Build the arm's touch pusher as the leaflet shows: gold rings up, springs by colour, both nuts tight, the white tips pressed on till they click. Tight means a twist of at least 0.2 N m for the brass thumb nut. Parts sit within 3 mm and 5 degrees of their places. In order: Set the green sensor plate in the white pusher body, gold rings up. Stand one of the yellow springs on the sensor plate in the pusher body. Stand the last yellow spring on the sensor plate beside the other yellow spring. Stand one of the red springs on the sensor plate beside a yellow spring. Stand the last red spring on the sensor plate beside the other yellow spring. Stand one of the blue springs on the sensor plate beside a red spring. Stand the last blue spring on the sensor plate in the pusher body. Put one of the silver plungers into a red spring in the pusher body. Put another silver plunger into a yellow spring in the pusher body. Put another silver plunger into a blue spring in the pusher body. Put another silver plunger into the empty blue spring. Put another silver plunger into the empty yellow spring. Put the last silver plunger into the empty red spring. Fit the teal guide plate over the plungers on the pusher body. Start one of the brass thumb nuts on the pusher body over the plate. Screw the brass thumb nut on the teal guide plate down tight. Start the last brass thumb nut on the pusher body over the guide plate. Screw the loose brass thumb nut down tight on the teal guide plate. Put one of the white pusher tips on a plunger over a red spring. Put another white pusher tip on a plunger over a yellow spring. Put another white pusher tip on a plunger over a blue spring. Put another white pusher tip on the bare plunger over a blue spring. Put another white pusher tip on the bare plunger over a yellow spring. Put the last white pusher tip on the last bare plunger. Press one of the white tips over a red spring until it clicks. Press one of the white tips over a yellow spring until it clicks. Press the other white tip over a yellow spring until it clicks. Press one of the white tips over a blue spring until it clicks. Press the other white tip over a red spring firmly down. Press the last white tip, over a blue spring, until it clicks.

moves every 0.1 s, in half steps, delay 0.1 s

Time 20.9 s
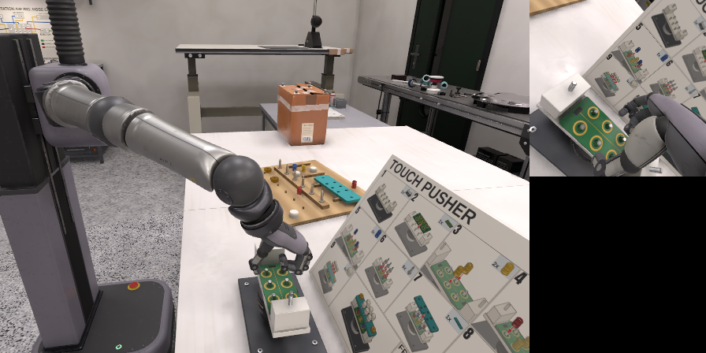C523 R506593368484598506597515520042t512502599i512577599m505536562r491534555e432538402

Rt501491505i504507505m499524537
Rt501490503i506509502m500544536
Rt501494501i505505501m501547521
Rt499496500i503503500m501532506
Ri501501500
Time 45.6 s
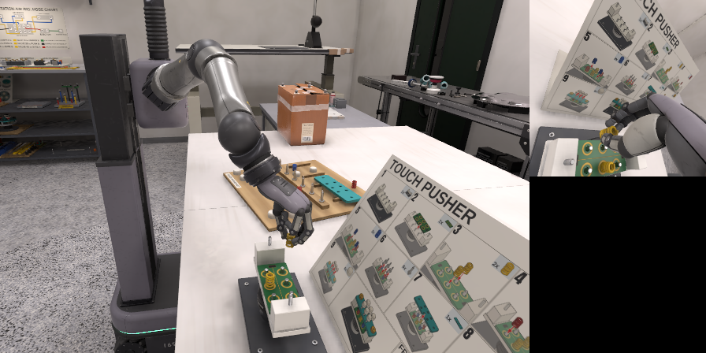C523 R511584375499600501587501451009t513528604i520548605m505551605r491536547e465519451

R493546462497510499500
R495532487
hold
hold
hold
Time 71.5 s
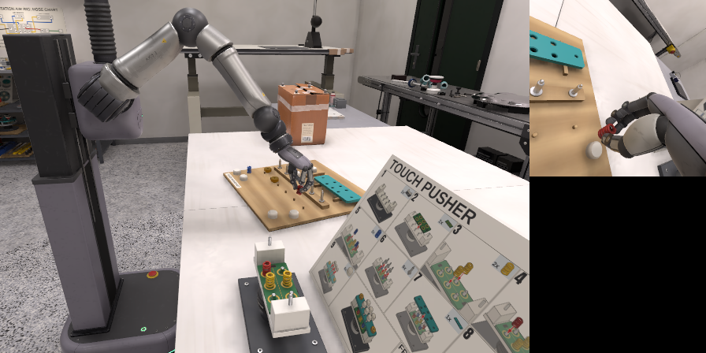C523 R523595455500600500587500451009t512529604i521551606m505549604r492535549e452496476

R482480377t501505498e487486390
R482480377500502500500t501503499m500500499
R484480376500502500500t501502500i499496499m500501500r500499501
R484478376t501504499m500500501
R482478377500502500500t502506499m500499500
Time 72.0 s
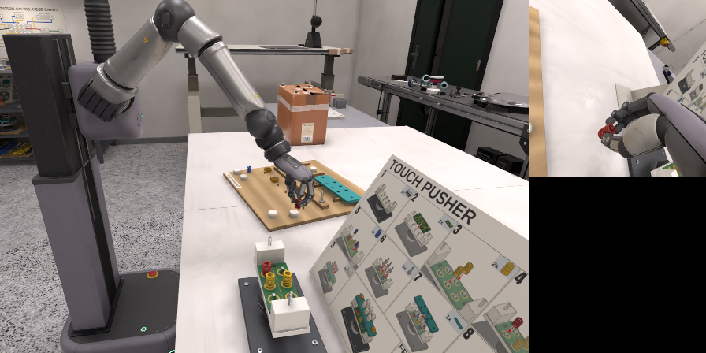C523 R519591426500600500587500450010t512528604i520551606m505550604r492535548e446494448

R482478377i499496499
R482480377499502498500t502505499
R484480376497502499500t501503499r500500501
R484480376498502501500e443558406
R484478376498502501500m500500501r500500502e446568413
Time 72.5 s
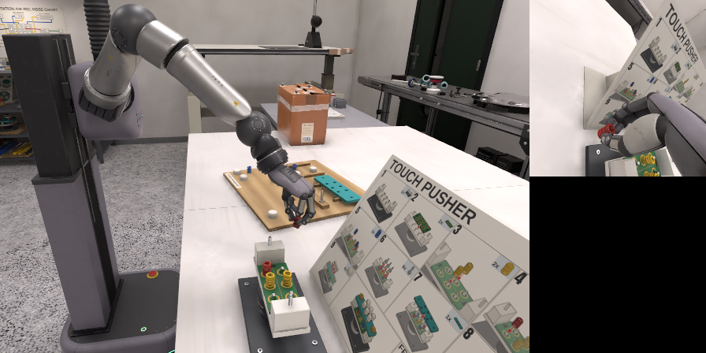C523 R516586398501600500586500449009t513528604i520551606m505549604r492535549e433503422

R482480377500502500500t501503500m500501501
R482480377
R484488383t500502500i500497499r500499501
R485502393498502501500r500499501
R486522414r500499502
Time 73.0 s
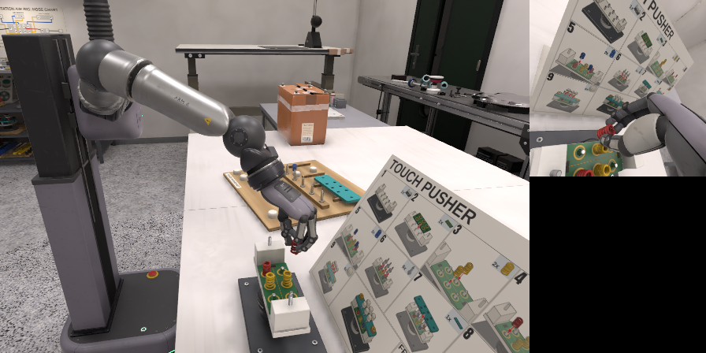C523 R513583370500600501585500448010t512527605i520550606m505550605r492534551e427519410

R490538446t501502499
R493538475
R497522492r500500501
hold
hold
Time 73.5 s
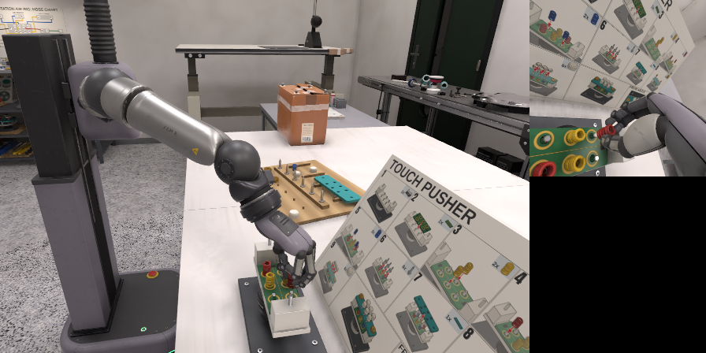C523 R511589360500600500585500447011t512527605i521550606m505550605r492534553e429526409

Rt501502500r500500501
hold
hold
hold
R500496506
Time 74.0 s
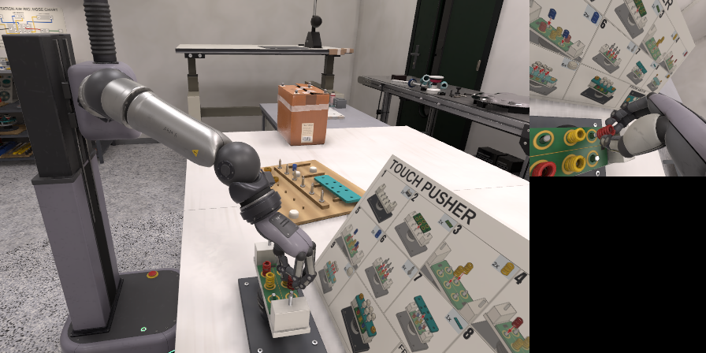C523 R511589360500600500585500447011t512527605i521550606m505550605r492534554e429526409

Ri499498500
hold
hold
hold
R499508503499500498500
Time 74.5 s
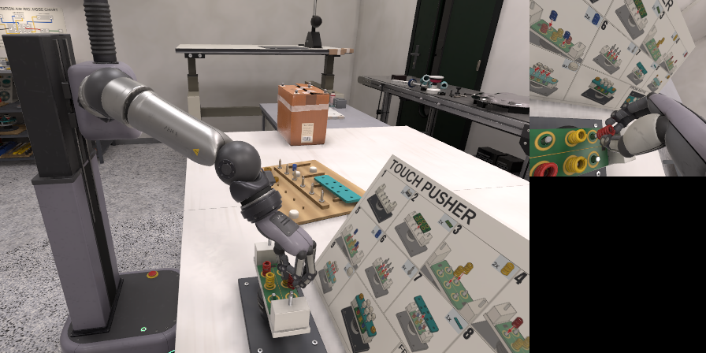C523 R512589361500600500585500447011t512527605i520550606m505550605r492534554e429526409

R499518503499500496500
R497526503
R496526501
R496518501
hold
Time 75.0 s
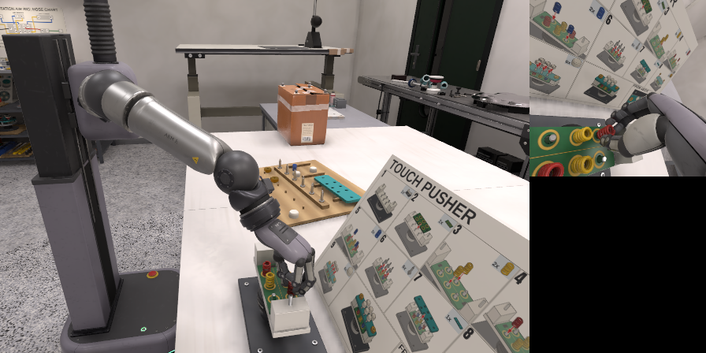C523 R511594361502600499585498447011t512527605i520550606m505550605r492534554e429528409

R499500503
hold
hold
hold
Re506494504
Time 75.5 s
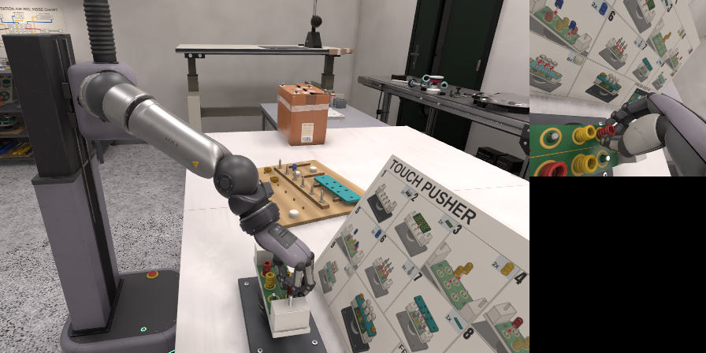C523 R511594361502600499585498447011t512527605i520550606m505550605r492534554e429528409

Re515484512
Re523478517
Re526478520
Re526482520
Re524484521
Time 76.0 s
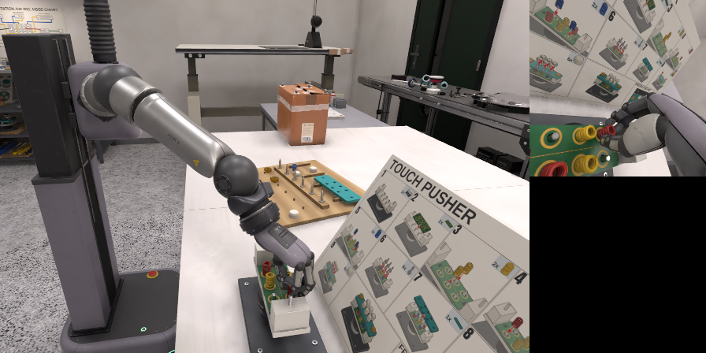C523 R511594361502600499585498447011t512527605i520550606m505550605r492534554e434523412

Re526488520
Re524490521
Re524492521
Re524494521
Re527496522
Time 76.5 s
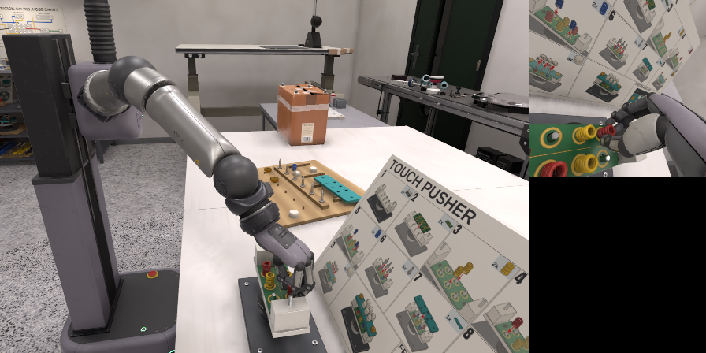C523 R511594361501600499585498447011t512527605i520550606m505550605r492534554e439521417

Re526498525
Re528502524
Re528504524
Re528506524
Rt500502499i500499499e528510526
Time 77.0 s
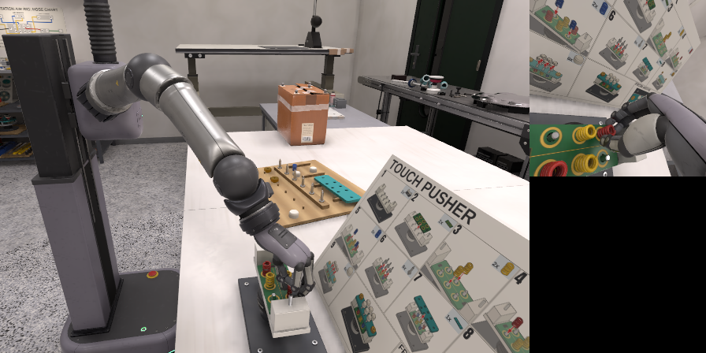C523 R511595361501600499585499447011t512527605i520550606m505550605r492534554e445520423

Rt500501500i500499500
Rt500499500i500500501
Rt500498500i500502500m500502500
R499498503t500497500i500503500m500504500
Rt500496500i500504499m500505500
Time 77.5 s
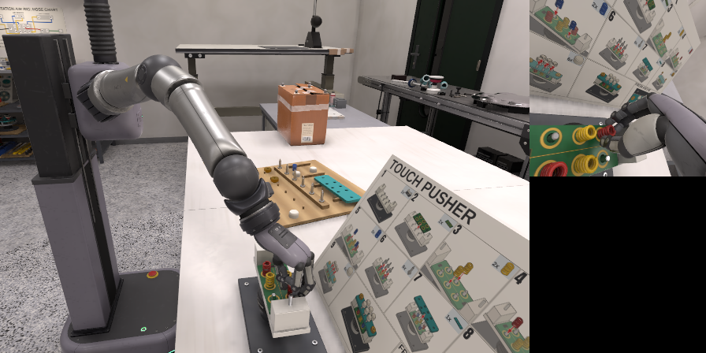C523 R511595361502600499585498447014t512525605i520551606m505551605r492534554e447521425

Ri500505500
Rt501499500i500503499r500500501
Rt501501500
hold
Ri500499500
R499488503
